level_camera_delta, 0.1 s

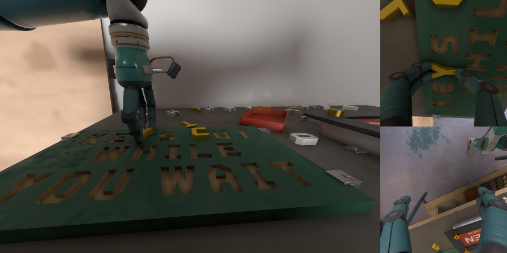R 530 -23 -80, 1 100 -1, -94 1 34, 126, tips 0 -75 146, 12 74 147, -12 74 147. L -100 99 251, 0 100 1, 7 1 -100, 42, tips 0 30 145, 12 -30 146, -12 -29 147. Base. Camera 132, 0 34 94, 100 0 0

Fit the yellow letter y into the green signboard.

R500500500i500500500m500500500 L500498500500500500501t500502500i500498500m500498500 B500500500
